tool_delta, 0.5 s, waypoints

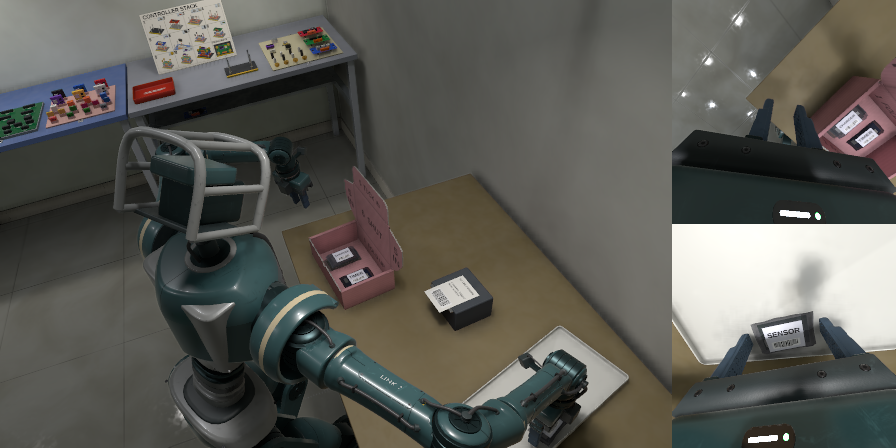R 318 1096 518, 1 100 1, 74 -1 67, 94. L -228 979 1193, 9 99 13, 78 1 -63, 30. Base. Camera 1113, -8 67 74, 99 12 0

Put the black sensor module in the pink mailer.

R500500500500499500488 B500500500
